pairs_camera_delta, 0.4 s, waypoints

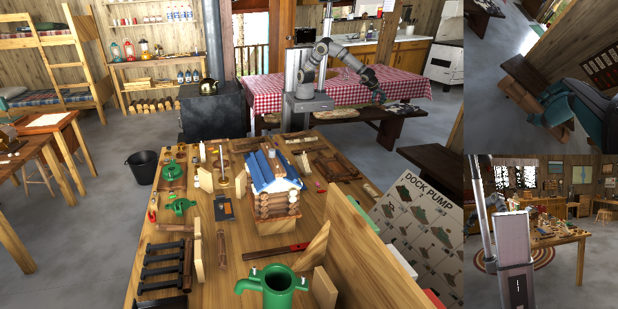R 926 -325 1631, 6 87 49, 100 -8 2, 22, tips 13 20 105, 17 54 106, 3 55 105. Base. Camera 1545, -6 -87 -49

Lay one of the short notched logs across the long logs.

position x=+0 y=+0 z=+0 rotation rx=+0.0 ry=+0.0 rz=+0.0 grip=-15 thumb thumb_x=+2 thumb_y=+17 thumb_z=-4 index index_x=+0 index_y=-14 index_z=-5 middle middle_x=+0 middle_y=-4 middle_z=-1 | base forward=+5 left=+57 turn_left=-8.7
